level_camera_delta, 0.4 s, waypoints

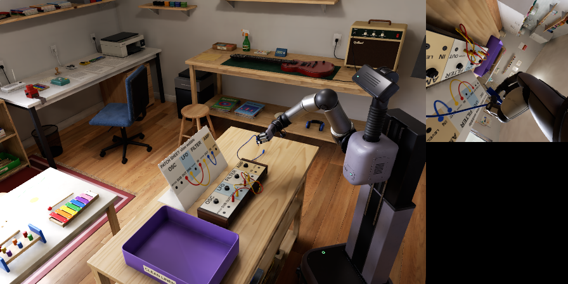R 177 849 1390, -91 40 10, -13 -5 -99, 0, tips 16 30 90, 16 47 91, 6 38 52, -9 36 46. Base. Camera 1068, -2 52 85, 100 4 0

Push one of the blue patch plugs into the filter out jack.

R477572435511497511501t503523483i506478481m500500500r500500500 B500500500
